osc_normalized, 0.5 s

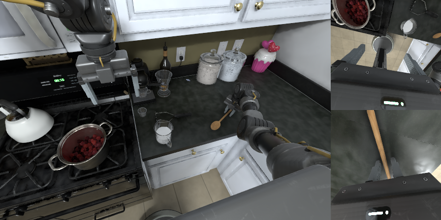R 583 -594 928, 6 3 -100, -89 -45 -7, 28. L 456 31 1349, 0 0 -100, 0 -100 0, 110. Camera 126 -22 1619, 64 -19 -74, -28 -96 0

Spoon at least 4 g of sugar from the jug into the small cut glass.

[0.000, 0.000, 0.000, 0.000, 0.000, 0.000, 0.99, 0.000, 0.000, 0.000, 0.000, 0.000, 0.000, -1.00]
